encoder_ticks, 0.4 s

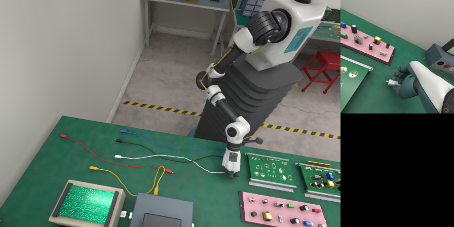R joints -22 18 108 -6 -53 58, 344 -347 39, 14 17 -98, 77 -64 0, 6, tips 12 38 123, 26 58 125, 3 59 124, -10 40 62, -21 40 56. Torso joints 417. Base. Camera 472 -816 870, -53 32 -78, 42 90 8
1802,2257,3277,1985,1449,2710,6,12,38,123,26,58,125,3,59,124,-10,40,62,-21,40,56,417,0,0,2048

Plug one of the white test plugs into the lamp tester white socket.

1767,2329,3323,1931,1331,2955,0,19,68,109,21,41,118,5,43,116,-10,40,58,-21,40,54,417,0,0,2048
